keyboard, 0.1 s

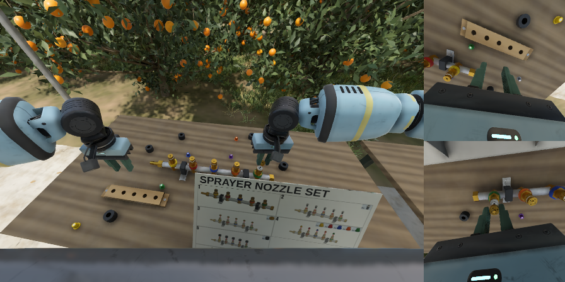R 187 423 304, 0 100 0, -100 0 0, 20. L -298 404 266, 0 100 1, -100 0 1, 34. Base. Camera 570, 0 72 69, 100 0 0

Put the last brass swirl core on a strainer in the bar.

R> f7 s1 x20
